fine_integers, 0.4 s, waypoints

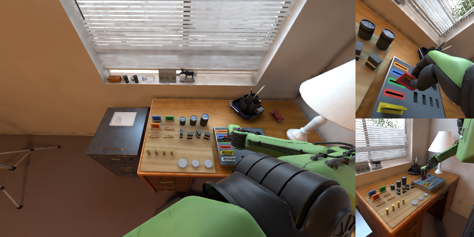R 307 -489 146, -2 -18 -98, 74 -67 11, 0, tips 15 39 124, 22 53 125, 6 54 125, -10 43 56. Base. Head -28 52. Camera 117 -35 812, 54 -29 -79, -47 -88 0
30692,-48872,14611,27323,11950,-1350,0,1480,3864,12359,2233,5309,12493,608,5362,12464,-994,4265,5573,0,0,0,-4877,9067

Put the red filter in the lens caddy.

29415,-48282,11371,26798,15157,-850,0,1753,5711,11617,2051,4216,12009,538,4578,12055,-991,4268,5565,2,0,-5,-4854,9068
